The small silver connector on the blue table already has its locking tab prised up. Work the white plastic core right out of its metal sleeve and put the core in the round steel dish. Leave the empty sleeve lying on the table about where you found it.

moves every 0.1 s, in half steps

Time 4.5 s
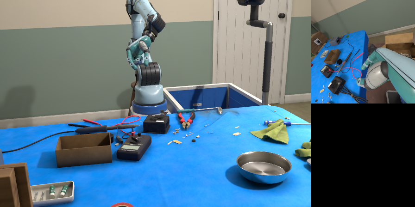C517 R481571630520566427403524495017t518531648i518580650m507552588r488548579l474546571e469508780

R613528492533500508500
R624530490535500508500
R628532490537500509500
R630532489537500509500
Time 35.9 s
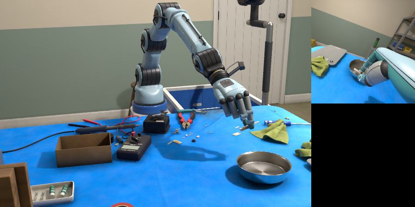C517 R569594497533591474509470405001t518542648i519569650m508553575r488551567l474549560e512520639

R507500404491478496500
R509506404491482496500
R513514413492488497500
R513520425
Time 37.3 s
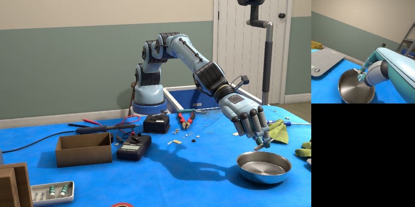C517 R572598471538589474520464409001t518542648i519569649m508553575r488551566l474549560e513549618

R501538494502498500500
R499554494
R499560496
R500558498502500500500
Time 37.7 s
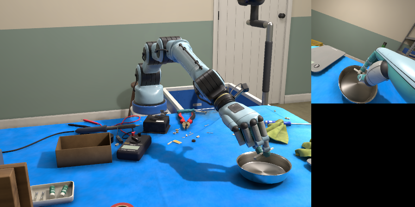C517 R572606470538589475521465409001t518542648i519569649m508553575r488551566l474549560e513553616

R500550498
R500538500
R500528500t501506498i501494498
R500516500t500501500i500499500
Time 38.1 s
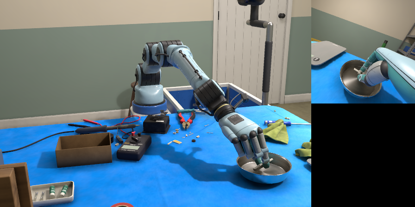C517 R572614470538589475521466408001t518542648i519569649m508553575r488551566l474549560e513557615

R500506500t500499500i500501500
hold
Rt500499500i500501500
Rt500498500
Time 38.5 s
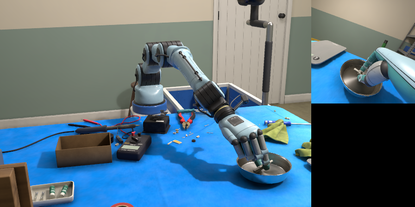C517 R572614470538589475521466408003t518541648i519571650m508553575r488551566l474549560e513557615

Rt500495500i499503500
Rt500492500i499506499m500500502r500498504l500498504
Rt500492500m500499508
Rt500493500i500503500m500500506r500498508l501498507
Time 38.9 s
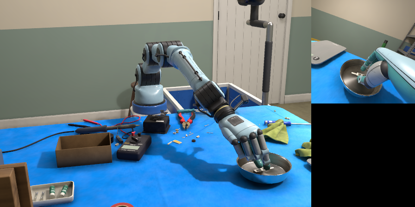C517 R572614470538589475521466408009t518537648i518576649m508553578r488549570l474548563e513557615

Rm500500503
Ri500499500m499500503r500500504l501499504
Rt499496501r500500502
Rr500500502l500500502
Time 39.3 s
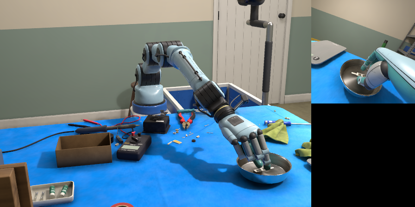C517 R572614470538589475521466408011t518536647i518576649m507552584r488549576l475546569e513557615

Rm500500503r500500502
Rr500500502l500500502
Rm500500503r500499502
R500488500t499496501m500500502
R500470500m500500502
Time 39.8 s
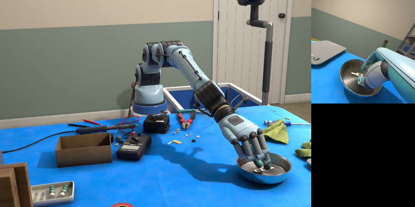C517 R572614470538589476521466408013t518533648i518576649m507552587r488548579l474546571e513557615

R500440502t499497501
R499414506t500501500i500501500
R494410532502504502500t500499500i499504500
R487420563503508505500
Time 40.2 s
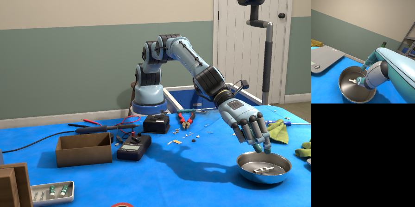C517 R571601473537589475520466408015t518532648i518578649m507552588r488548579l474546571e513550617

R479448598507512507500
R473474617509516508500i500501500
R471492629511516508500
R470500633512516510500
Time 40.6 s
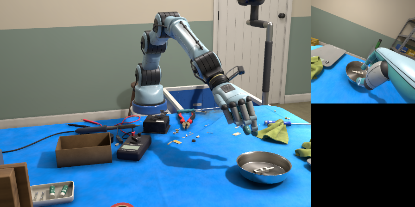C517 R567596492532592476512471405017t517531648i518580649m507552588r488548579l474546571e511528632

R468502632512516510500
R470502633512516510500
R468502632512516510500
R470502633512516510500
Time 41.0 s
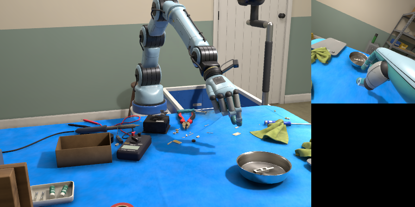C517 R561596515525594479504477403017t517531648i518580649m507552588r488548579l474546571e510511649

R470502633512516510500
R471502631512518510500
R469502631513518508500
R471502631513518508500
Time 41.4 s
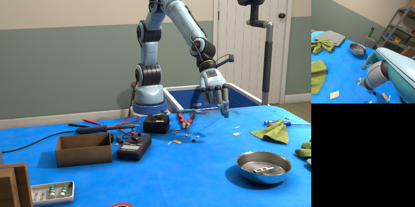C517 R556597537519597483495483402017t517531648i518580649m507552588r488548579l474546571e507503667

R469504631512518510500e479462596
R469504631512516510500
R469504631512516510500
R469502631512516510500
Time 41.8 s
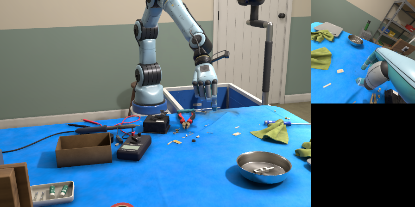C517 R551597559513598487486488402017t517531648i518580649m507552588r488548579l474546571e503497684

R471502631512518510500
R471502631513518508500
R469502631513518508500
R469504629513516508500
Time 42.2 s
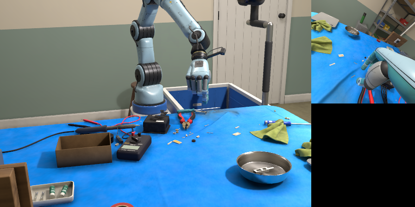C517 R545597582508599491476493403017t517531648i518580649m507552588r488548579l474546571e498493700

R469504627512516510500
R472504625512516510500
R473504617511516508500
R475508607511514508500
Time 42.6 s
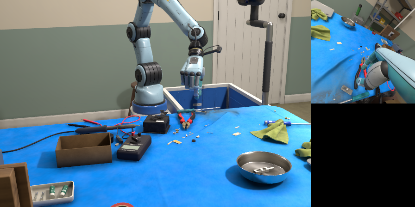C517 R540598602502600496468497405017t517531648i518580649m507552588r488548579l474546571e491491713

R481522584509512506500
R485540560507508505500
R492550533506504503500
R497552516
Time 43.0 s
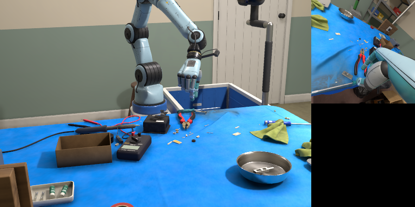C517 R538604612500600499464499407017t517531648i518580649m507552588r488548579l474546571e488492718

R499538506
hold
hold
R500502500
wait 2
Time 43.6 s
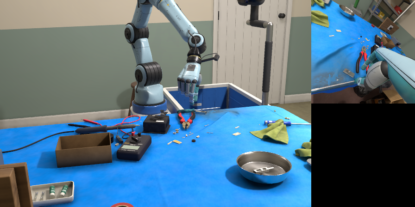C517 R538608613500600500464500407017t517531648i518580649m507552588r488548579l474546571e490493716

R511502496506502513500
R519504493512502526500
R526508490516502537500
R528508491515500539500
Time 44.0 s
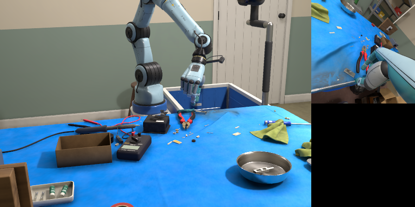C517 R539609612488599505463500407017t517531648i518580649m507552588r488548579l474546571e495493710

R528510489515500539500
R528510489517500540500
R528512489517502542500
R528510491517502542500
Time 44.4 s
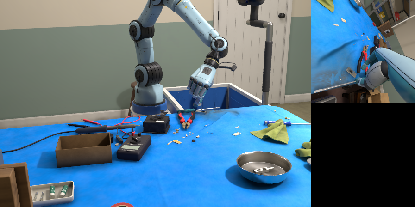C517 R543610611465593514462500407017t517531648i518580649m507552588r488548579l474546571e508495699

R528512491517500542500
R526514490517500540500
R526518490517500540500
R526522490516502537500
